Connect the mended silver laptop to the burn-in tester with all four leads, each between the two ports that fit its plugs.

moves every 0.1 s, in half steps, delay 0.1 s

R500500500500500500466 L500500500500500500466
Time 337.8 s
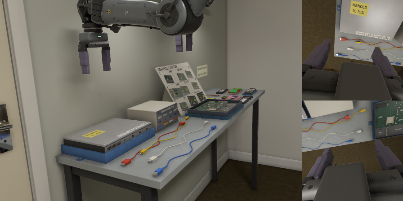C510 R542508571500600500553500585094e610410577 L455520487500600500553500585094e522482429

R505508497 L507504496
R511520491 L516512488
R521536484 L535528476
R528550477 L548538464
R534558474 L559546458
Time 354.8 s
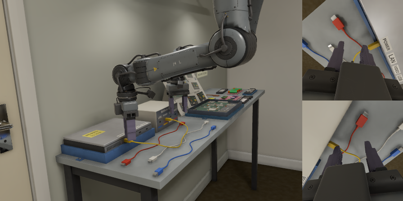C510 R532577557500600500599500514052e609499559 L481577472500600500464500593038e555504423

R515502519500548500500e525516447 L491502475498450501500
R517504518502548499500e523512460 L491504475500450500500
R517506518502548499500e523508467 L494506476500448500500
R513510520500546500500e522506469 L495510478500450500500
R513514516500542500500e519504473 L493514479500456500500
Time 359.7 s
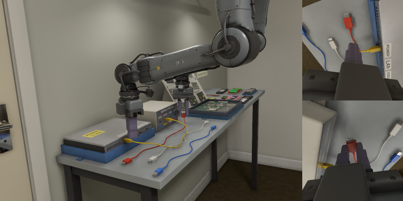C510 R539584563501600500600499497020e617500555 L483576470500600499442501582000e556503422

R509526492501512502500 L485508477500458500500
R506526494500508500500 L486514478500458500500
R503526496 L488520484501466502500
R500524500 L494522490501480502500
R500516500500502500511 L497518495500490500500
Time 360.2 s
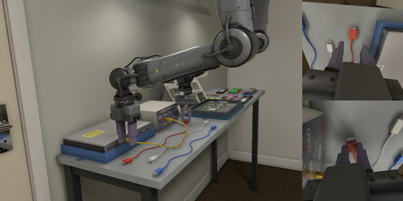C510 R541591562501600500599499490020e618500556 L480580465500600500420500560038e557503426

R500506500 L497508499
hold
hold
hold
hold
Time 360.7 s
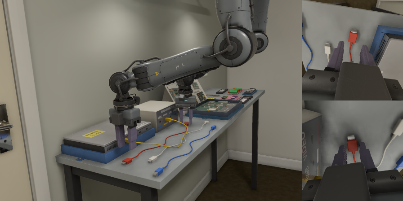C510 R541592562500600500599500489031e618500556 L479582465500600500418500557038e557503427

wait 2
R500502500 L502512499500500500492
R500504500500502500500 L502522499
R501504502500504500500 L501528502
R500504500500504500500 L501530502500502500500
R500504500500504500500 L501530502
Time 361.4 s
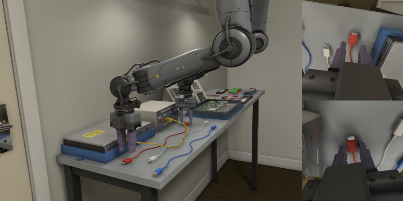C510 R541593562500600500599500487031e618500556 L479587465500600500418500557030e556503429

R500504500500504500500 L500530500
R501504502500504500500 L500528500
R501504502500504500500 L500524500
hold
L500502500
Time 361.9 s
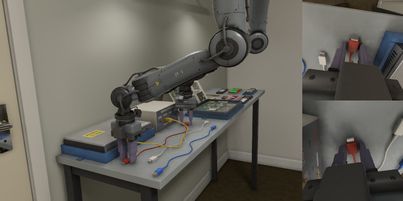C510 R541594562500600500599500484031e618500555 L480594465500600500419500558030e555503432

R499500498500500500469 L500500500500500500470
hold
hold
hold
hold
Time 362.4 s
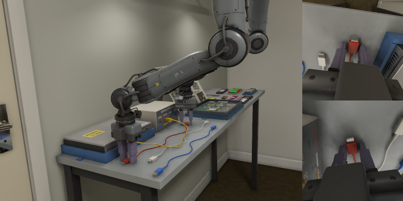C510 R541594562500600500599500483022e618500555 L480594465500600500419500558020e555503432

hold
hold
hold
R500490500 L500486500
R500478500500498500500 L500468500500504500500
R500472500500488500500 L500452500500516500500
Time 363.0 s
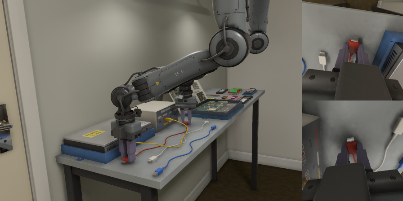C510 R541591562500600500599500485020e618500555 L480589465500600500420500560020e556503430

R500470500500478500500 L504442503500530500500
R501470502500470500500e502496515 L509440516500542500500
R501470502500462500500 L517448530500550500500
R499470503500458500500 L524464544500552500500
R499470503498460501500 L528482551500552500500
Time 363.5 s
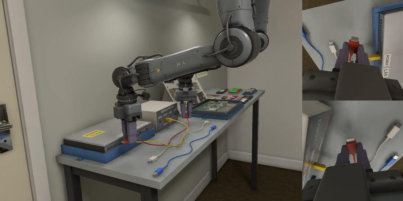C510 R541583562500600500598500519020e619499558 L484576472500600500454500589020e556503421

R501470506499460498500 L531494556500552500500
R500470509499458498500 L533498559502552499500
R502476512500458500500 L532500558501550497500
R503482517500460500500 L532500558500550500500
R502498520500460500500 L533500559500552500500
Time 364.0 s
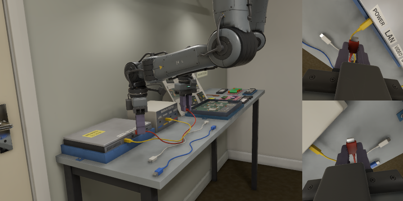C510 R541576566500600500583500556020e617497563 L493576488500600500502500600020e552504421

R500514521499460498500 L532500558500552500500
R497524515500460500500 L530504559502550499500
R492526511500460500500 L526514554502550499500
R491526508500464500500 L513532543500546500500
R486522508500472500500 L496544530500538500500
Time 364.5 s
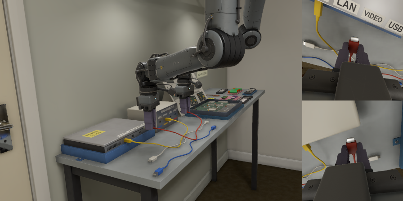C510 R540582569500600500559500580020e614494570 L499580502500600500544500590020e545504426

R483514510500484500500 L484532520502522499500
R481506511 L479514516
R488502507 L485504511500502500500
hold
R502500499500498500500
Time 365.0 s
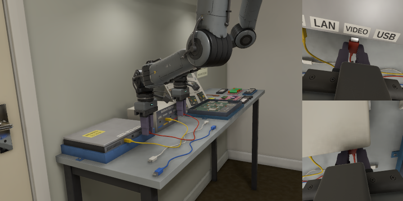C510 R537584571500600500553500585020e611493571 L496584506500600500554500584020e541504431

hold
hold
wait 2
R495500503 L495500503
R488500507 L488500507
R484500509 L484500509
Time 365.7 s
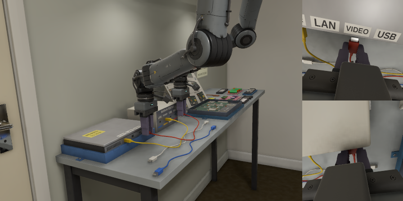C510 R536584572500600500553500585020e609493572 L495584506500600500553500585020e540504432

R484498509 L484498509
R484496509501500502500 L483496510501500502500
R480494513503502505500 L479496512502500503500
R475494516 L478494514503498505500
R475492516503500505500 L478492514
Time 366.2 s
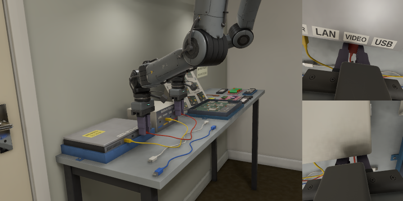C510 R533584573500600500553500585020e607493572 L492584507500600500553500584020e538503435

R477490515 L478490514
L478490514505500504500
hold
hold
R489496509501500502500 L489494509501500502500
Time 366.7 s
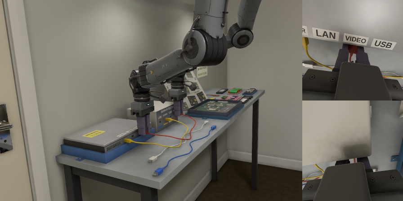C510 R533584573500600500553500585020e606493572 L492584507500600500553500585020e538503435

R497498504500500500500e505496504 L498498501500500500500
R500500500 L500500500
R502500499 L502500499
hold
hold
